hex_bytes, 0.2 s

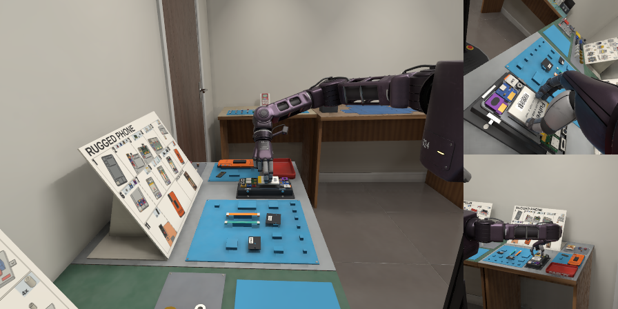R 103 361 821, 2 100 -1, -9 -1 -100, 39, tips 13 14 104, 19 62 105, 6 69 106, -9 36 47, -19 35 43. Base. Camera 411, -1 32 95, 100 4 0

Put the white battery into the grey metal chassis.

7F77F78227F382B801B4F800800800800800800800800800800800800800800800800800800
